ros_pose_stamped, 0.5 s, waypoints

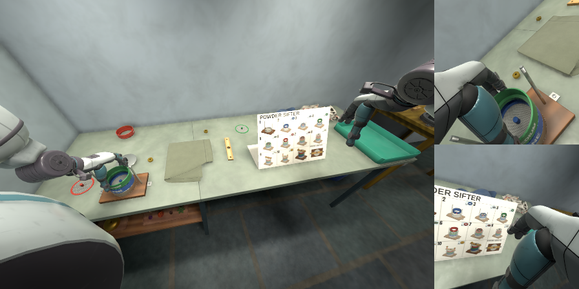R 751 -225 340, 0 0 -100, 100 0 0, 119, tips 21 -14 152, 30 130 154, 6 130 155. L 323 602 112, 1 1 -100, -96 -29 -2, 104, tips 21 7 154, 30 -118 155, 5 -117 154. Base. Head 25 45. Camera 178 34 670, 65 30 -70, 42 -91 0
right_pose: {position: {x: 0.7511, y: -0.2252, z: 0.3397}, orientation: {x: 0.707, y: 0.707, z: 0.000, w: 0.000}}
right_gripper: {position: 0.1190}
right_thumb: {thumb_x: 0.0213, thumb_y: -0.0136, thumb_z: 0.1519}
right_index: {index_x: 0.0299, index_y: 0.1296, index_z: 0.1536}
right_middle: {middle_x: 0.0058, middle_y: 0.1303, middle_z: 0.1545}
left_pose: {position: {x: 0.3230, y: 0.6025, z: 0.1120}, orientation: {x: -0.804, y: 0.595, z: -0.004, w: 0.007}}
left_gripper: {position: 0.1039}
left_thumb: {thumb_x: 0.0213, thumb_y: 0.0066, thumb_z: 0.1535}
left_index: {index_x: 0.0302, index_y: -0.1181, index_z: 0.1547}
left_middle: {middle_x: 0.0055, middle_y: -0.1172, middle_z: 0.1543}
base: {forward: 0.0000, left: 0.0000, turn_left: 0.000}
head: {pan: 0.429, tilt: 0.778}

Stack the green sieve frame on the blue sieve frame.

right_pose: {position: {x: 0.7510, y: -0.2253, z: 0.3397}, orientation: {x: 0.707, y: 0.707, z: 0.000, w: 0.000}}
right_thumb: {thumb_x: 0.0212, thumb_y: -0.0135, thumb_z: 0.1519}
left_pose: {position: {x: 0.3222, y: 0.6028, z: 0.1099}, orientation: {x: -0.804, y: 0.595, z: -0.003, w: 0.008}}
left_gripper: {position: 0.0890}
left_thumb: {thumb_x: 0.0211, thumb_y: -0.0057, thumb_z: 0.1559}
left_index: {index_x: 0.0300, index_y: -0.1094, index_z: 0.1557}
left_middle: {middle_x: 0.0056, middle_y: -0.1114, middle_z: 0.1542}
base: {forward: -0.0001, left: 0.0000, turn_left: 0.000}
